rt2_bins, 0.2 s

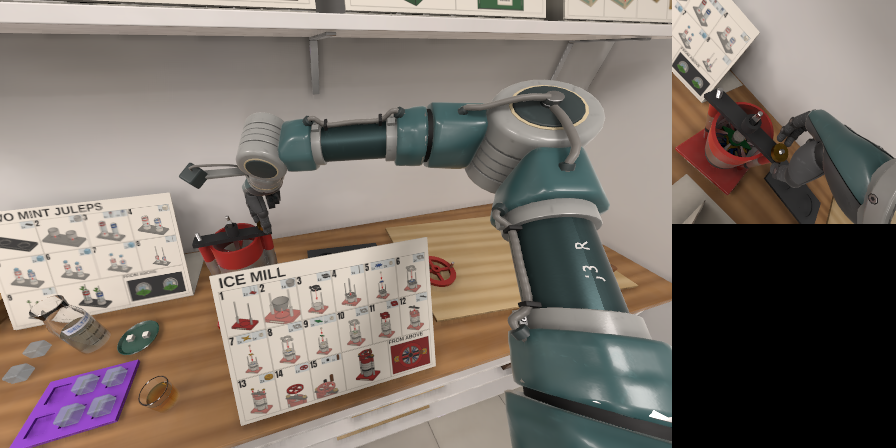R 570 36 266, 0 -1 -100, 96 27 0, 34, tips 15 22 125, 24 71 125, 6 71 126, -10 40 62, -22 39 57. Base. Head -14 37. Camera 138 -24 570, 77 -20 -61, -25 -97 0

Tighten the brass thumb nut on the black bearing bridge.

0 128 128 128 128 128 198 164 128 128 128 128 128 128 128 128 128 128 128 129 128 128 128 128 128 128 128 128
